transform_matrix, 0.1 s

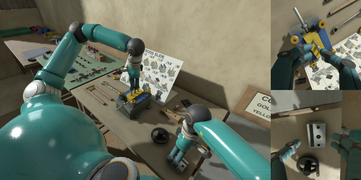R 361 -283 912, 0 0 -100, -99 11 0, 70, tips 0 -45 145, 12 43 147, -12 43 147. L 454 84 1032, 15 23 -96, 48 83 27, 16, tips 0 18 146, 12 -16 147, -12 -16 147. Base. Camera 27 -335 1453, 58 54 -61, 69 -72 2
right matrix: -0.107 -0.994 -0.003 0.361 -0.994 0.107 0.000 -0.283 0.001 0.003 -1.000 0.912; gripper: 0.070; thumb: 0.000 -0.045 0.145; index: 0.012 0.043 0.147; middle: -0.012 0.043 0.147
left matrix: -0.863 0.484 0.147 0.454 0.505 0.831 0.231 0.084 -0.010 0.274 -0.962 1.032; gripper: 0.016; thumb: 0.000 0.018 0.146; index: 0.012 -0.016 0.147; middle: -0.012 -0.016 0.147
base: 0.000 0.000 0.000

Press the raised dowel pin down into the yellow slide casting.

right matrix: -0.107 -0.994 -0.003 0.361 -0.994 0.107 0.000 -0.283 0.000 0.003 -1.000 0.912; gripper: 0.071; middle: -0.012 0.042 0.147
left matrix: -0.863 0.476 0.172 0.452 0.506 0.811 0.293 0.082 0.000 0.340 -0.940 1.033; thumb: 0.000 0.017 0.146; index: 0.012 -0.015 0.147
